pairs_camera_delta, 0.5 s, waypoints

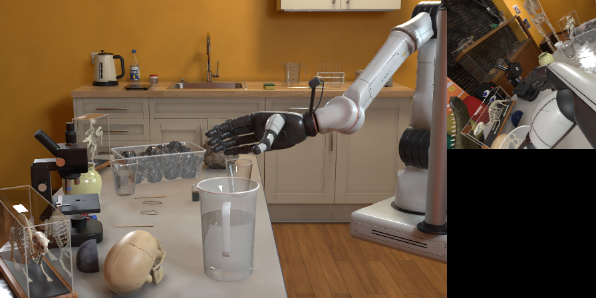R 20 -13 1525, -78 44 -45, -57 -17 80, 136, tips 21 -31 166, 30 164 167, 6 165 168, -18 166 163, -40 162 135. Camera 604, 0 -98 -20

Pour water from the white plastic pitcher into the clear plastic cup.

position x=+36 y=+9 z=-50 rotation rx=-4.1 ry=-4.5 rz=+4.9 thumb thumb_x=+0 thumb_y=+0 thumb_z=+0 index index_x=+0 index_y=+0 index_z=+0 middle middle_x=+0 middle_y=+0 middle_z=+0 ring ring_x=+0 ring_y=+0 ring_z=-1 little little_x=+0 little_y=+0 little_z=+0
